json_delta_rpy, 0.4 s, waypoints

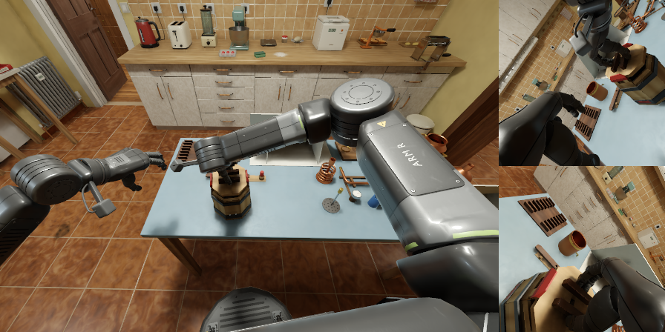R 481 2 188, 1 -21 -98, 100 -4 1, 41, tips 15 10 125, 24 66 126, 7 67 125, -10 43 56, -22 42 51. L 446 229 252, 34 0 -94, -66 71 -24, 72, tips 15 -3 124, 24 -90 125, 7 -90 125, -10 -40 66, -21 -39 60. Base. Head -8 48. Camera 71 -9 672, 66 -10 -74, -14 -99 0

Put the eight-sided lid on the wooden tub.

{"right": {"position": {"x": 0.8, "y": -0.4, "z": -20.8}, "rotation": {"roll": 0.1, "pitch": -0.1, "yaw": 0.0}, "grip": 0.27, "thumb": {"thumb_x": 1.6, "thumb_y": 25.1, "thumb_z": -3.3}, "index": {"index_x": -1.9, "index_y": -13.7, "index_z": -4.2}, "middle": {"middle_x": -0.6, "middle_y": -9.6, "middle_z": -3.6}, "ring": {"ring_x": -0.1, "ring_y": 0.2, "ring_z": 0.0}, "little": {"little_x": 0.7, "little_y": -0.8, "little_z": 0.3}}, "left": {"position": {"x": 0.1, "y": 0.1, "z": -0.1}, "thumb": {"thumb_x": 0.1, "thumb_y": -0.3, "thumb_z": 0.0}, "index": {"index_x": 0.0, "index_y": -0.2, "index_z": 0.0}, "middle": {"middle_x": 0.0, "middle_y": -0.2, "middle_z": 0.0}, "ring": {"ring_x": -0.1, "ring_y": 0.0, "ring_z": 0.3}, "little": {"little_x": 0.2, "little_y": 0.0, "little_z": 0.3}}, "head": {"pan": -0.1, "tilt": 0.0}}
